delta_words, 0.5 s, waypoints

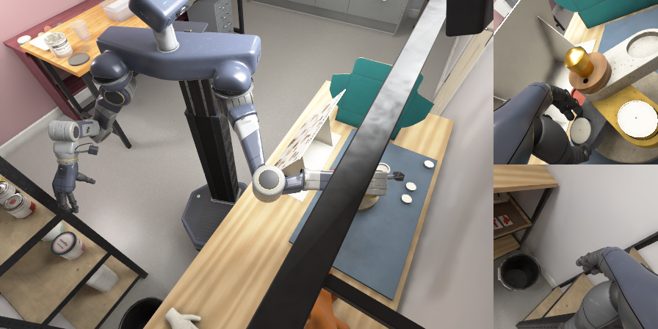R -626 820 492, 0 100 0, -22 0 -97, 96, tips 15 -12 123, 21 106 124, 4 106 125, -13 107 122, -28 104 102. L 319 888 541, 0 100 2, 15 2 -99, 42, tips 14 -18 124, 24 -75 126, 6 -75 125, -10 -41 59, -21 -39 53. Base. Camera 1021, -5 80 59, 100 6 0

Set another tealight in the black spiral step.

R right 0 tipaway 0 L left 5 up 25 near 10 open 8t500503500i499495500m500497500r500500506l501500504 B501500500
